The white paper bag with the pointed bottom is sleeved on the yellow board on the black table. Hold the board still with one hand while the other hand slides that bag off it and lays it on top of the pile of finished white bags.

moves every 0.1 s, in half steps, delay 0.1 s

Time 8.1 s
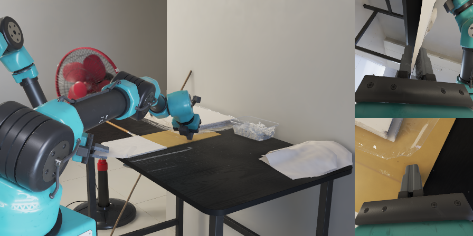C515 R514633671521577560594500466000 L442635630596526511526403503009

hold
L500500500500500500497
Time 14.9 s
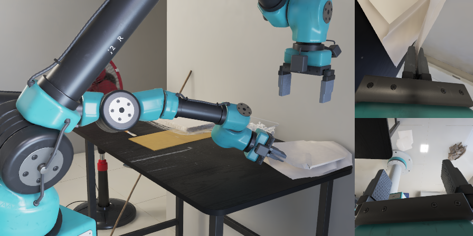C515 R575562517500600500573500431094 L585625593591542501542409500002

L500494500
hold
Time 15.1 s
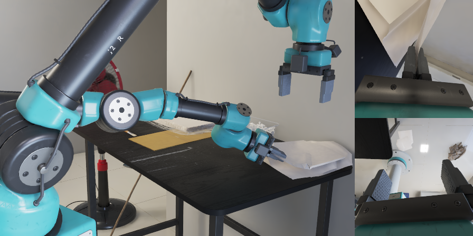C515 R575562517500600500573500431094 L585624593591542501542409500008

hold
L492500500
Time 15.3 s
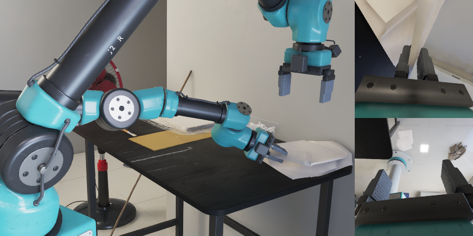C515 R575562517500600500573500431094 L585624593591542501542409500022

L478498500
L461494501500504500500
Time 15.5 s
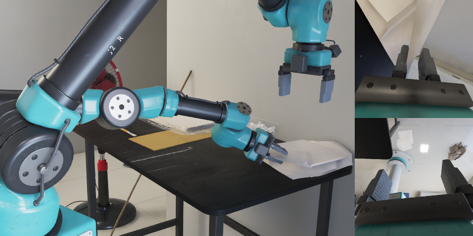C515 R575562517500600500573500431094 L584624593591542501542409500022

L447494498500508502500
L433484500500512500500
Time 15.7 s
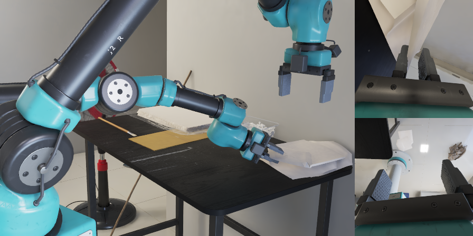C515 R575562517500600500573500431094 L579623593591542500542409500022

L423474498500516500524
L423456498500516500500
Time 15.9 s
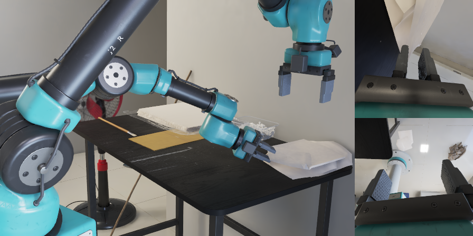C515 R575562517500600500573500431094 L571621593591542496542409498022

L429442497500516502540
L443434499498512502537
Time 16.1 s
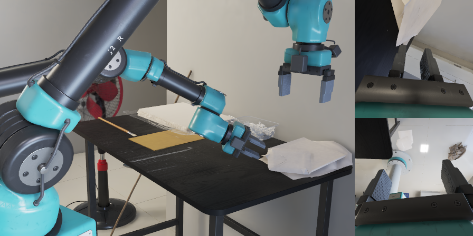C515 R575562517500600500573500431094 L563616592590542491542409495038

L460436497498506500540
L472442499500504500540
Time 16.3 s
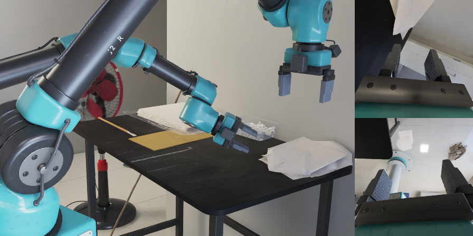C515 R575562517500600500573500431094 L558609592590542488542409494056

L484454501500502500534
L492474499
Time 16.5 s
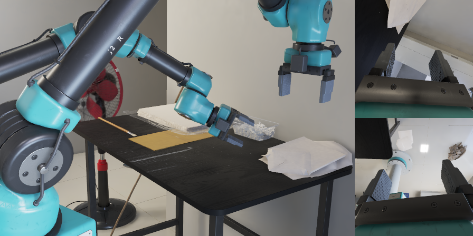C515 R575562517500600500573500431094 L554602592590542487542409494078

hold
hold
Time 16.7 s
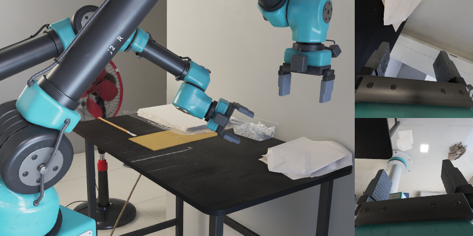C515 R575562517500600500573500431094 L554601592590542487542409494092

hold
hold
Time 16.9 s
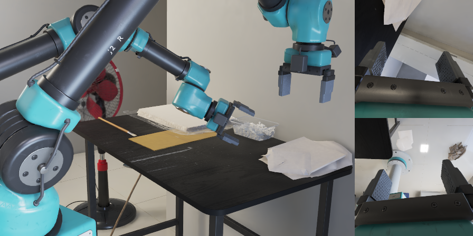C515 R575562517500600500573500431094 L554601592590542487542409494094

hold
hold
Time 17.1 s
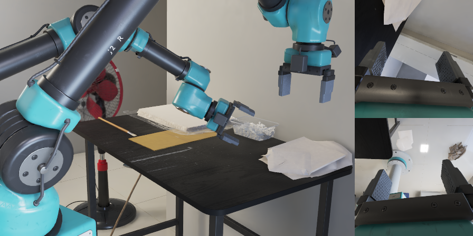C515 R575562517500600500573500431094 L554601592590542487542409494094

hold
hold
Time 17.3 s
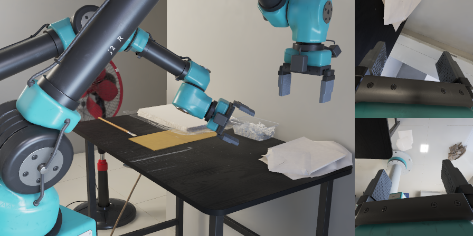C515 R575562517500600500573500431094 L554601592590542487542409494094

hold
hold
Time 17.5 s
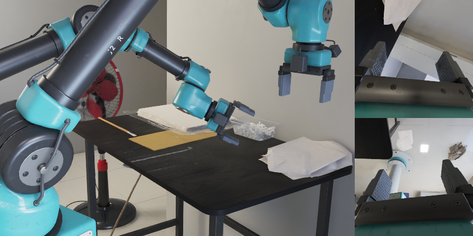C515 R575562517500600500573500431094 L554601592590542487542409494094

done
